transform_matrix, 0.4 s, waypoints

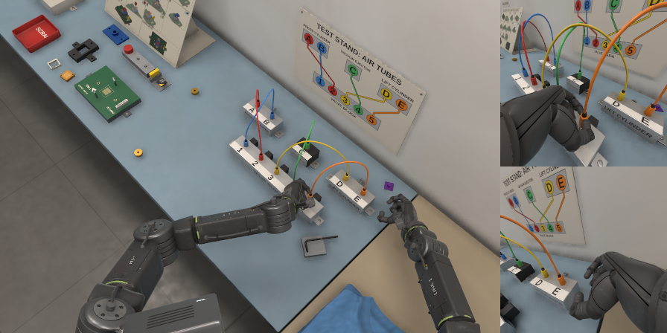R 687 -172 85, 15 75 -64, 98 -19 0, 17, tips 14 19 90, 14 59 91, 5 37 62, -8 34 55, -18 33 50. L 640 16 68, 40 -56 -73, -77 -63 6, 3, tips 15 -28 90, 16 -49 91, 5 -38 54, -9 -35 48, -19 -35 44. Base. Camera 34 -106 1235, 46 23 -86, 44 -90 -1
right matrix: 0.120 0.982 0.145 0.687 0.629 -0.189 0.754 -0.172 0.768 0.001 -0.640 0.085; gripper: 0.017; thumb: 0.014 0.019 0.090; index: 0.014 0.059 0.091; middle: 0.005 0.037 0.062; ring: -0.008 0.034 0.055; little: -0.018 0.033 0.050
left matrix: 0.492 -0.774 0.398 0.640 -0.542 -0.630 -0.556 0.016 0.681 0.059 -0.730 0.068; gripper: 0.003; thumb: 0.015 -0.028 0.090; index: 0.016 -0.049 0.091; middle: 0.005 -0.038 0.054; ring: -0.009 -0.035 0.048; little: -0.019 -0.035 0.044
base: 0.000 0.000 0.000

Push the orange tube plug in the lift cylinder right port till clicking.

right matrix: 0.120 0.982 0.146 0.687 0.629 -0.189 0.754 -0.171 0.768 0.001 -0.641 0.085; thumb: 0.015 0.018 0.090
left matrix: 0.458 -0.776 0.434 0.640 -0.553 -0.631 -0.545 0.016 0.696 0.010 -0.718 0.065; gripper: 0.000; thumb: 0.015 -0.032 0.089; index: 0.015 -0.046 0.090; middle: 0.005 -0.037 0.054; ring: -0.009 -0.036 0.048; little: -0.018 -0.035 0.044
